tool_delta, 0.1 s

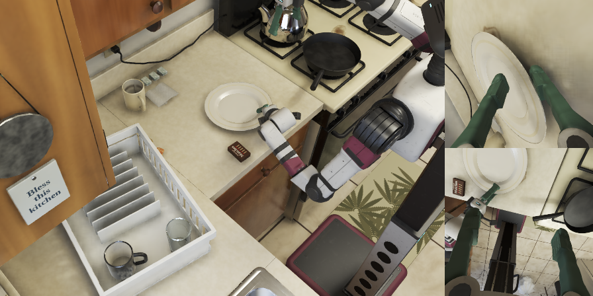R 231 927 1216, 0 100 0, 70 0 71, 100. L 193 1259 1117, -19 71 68, 37 70 -62, 32. Camera 1295, 3 79 61, 100 -4 0

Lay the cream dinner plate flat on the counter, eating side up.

R499500500 L504515484496499499499
